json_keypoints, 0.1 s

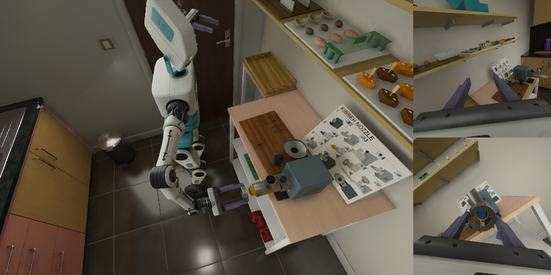R 330 -549 105, 99 16 4, 14 -72 -68, 79. L 281 270 523, 87 -47 -17, -49 -87 -6, 69. Base. Camera 224 -867 1075, -5 57 -82, 99 -6 -10
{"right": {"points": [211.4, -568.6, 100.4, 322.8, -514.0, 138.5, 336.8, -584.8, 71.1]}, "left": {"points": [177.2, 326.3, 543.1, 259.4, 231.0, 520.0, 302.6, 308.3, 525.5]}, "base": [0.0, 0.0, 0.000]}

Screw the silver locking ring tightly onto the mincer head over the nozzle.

{"right": {"points": [214.5, -568.2, 100.9, 326.5, -517.2, 135.7, 339.1, -580.8, 75.2]}, "left": {"points": [177.0, 326.4, 543.1, 259.2, 231.1, 520.1, 302.5, 308.4, 525.6]}}
